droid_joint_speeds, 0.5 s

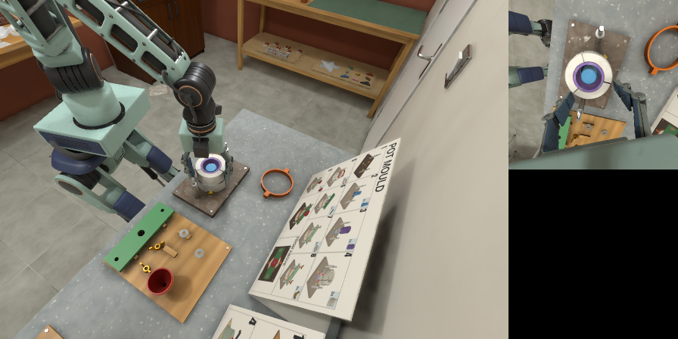R joints 55 25 45 117 -23 48 -98, 430 -123 941, 0 1 -100, 98 20 0, 90. Torso joints 343. Base. Camera 602 -495 1482, -8 61 -79, 98 20 6

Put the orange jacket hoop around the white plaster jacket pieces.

[-0.36, 0.20, -0.05, -0.52, -0.06, 0.36, 0.18, 0.19, 0.000, 0.000, 0.000, 0.000]
